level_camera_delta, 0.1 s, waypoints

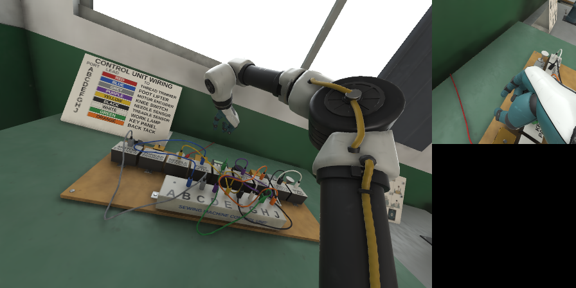R 83 186 569, -15 91 39, 96 4 27, 12, tips 15 28 124, 15 67 126, 6 43 74, -10 40 66, -22 39 59. Base. Head -52 10. Camera 372, 14 41 90, 94 -33 0

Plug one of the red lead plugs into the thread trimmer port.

R497508492500532517501t500500500i501500500m500500499r500500500l500500500 B501501500 E504504
